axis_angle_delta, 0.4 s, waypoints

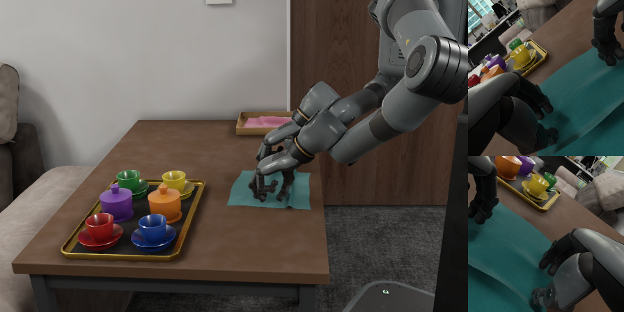R 349 223 17, 0 11 -99, 84 53 6, 30, tips 17 23 123, 26 69 124, 6 70 125, -13 40 67. L 278 354 17, 10 -3 -100, -91 -42 -7, 23, tips 17 -29 123, 26 -69 125, 6 -69 125, -13 -40 66. Base. Camera -338 1290 584, 57 -73 -38, -80 -60 -4

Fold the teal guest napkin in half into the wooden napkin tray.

right position: 0.1 -0.1 -0.3; gripper: 2.5; thumb: 0.0 -0.1 0.0; index: 0.0 -0.5 0.0; middle: 0.0 -0.6 -0.1; ring: 0.0 0.0 0.0
left position: -0.2 0.0 -0.3; rotation: -0.86 0.51 -0.01 0.5; gripper: 1.7; thumb: 0.0 -0.1 0.1; index: -0.1 0.6 0.0; middle: 0.0 0.5 0.0; ring: 0.0 0.0 0.0
base: 0.0 0.0 0.0
